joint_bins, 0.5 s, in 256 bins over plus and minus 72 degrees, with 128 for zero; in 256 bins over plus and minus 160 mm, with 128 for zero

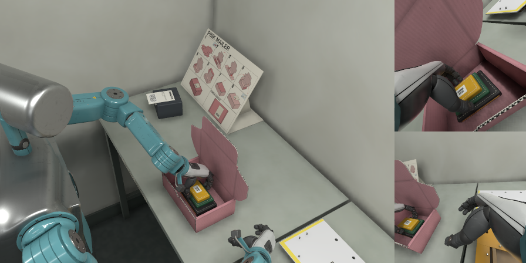R joints 28 31 7 97 69 -81 27, 531 -263 132, -7 76 -64, 99 -1 -11, 74, tips 15 2 124, 21 91 125, 4 91 125. L joints 83 13 -96 94 37 -81 91, 526 0 50, 0 0 -100, -100 -4 0, 60, tips 15 -9 125, 21 -85 126, 4 -84 125. Torso joints 294. Base. Camera 124 -707 1037, 37 65 -66, 87 -49 0

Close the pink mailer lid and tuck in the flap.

128 128 128 128 128 128 128 196 128 128 128 128 128 128 128 128 128 136 130 135 135 137 119 125 161 128 128 128 128 128 128 128 128 128 128 128 128 128
